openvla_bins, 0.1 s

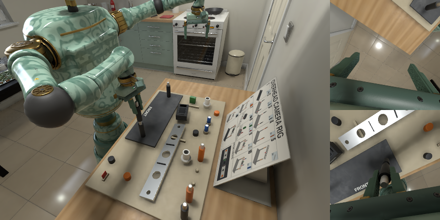R -114 -4 700, 18 81 55, -61 53 -59, 23. L 181 -430 977, 7 72 69, -100 3 7, 110. Base. Camera 632, -5 -76 -64

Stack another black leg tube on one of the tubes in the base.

128 129 129 128 128 128 27 128 128 128 128 128 128 255 128 128 128
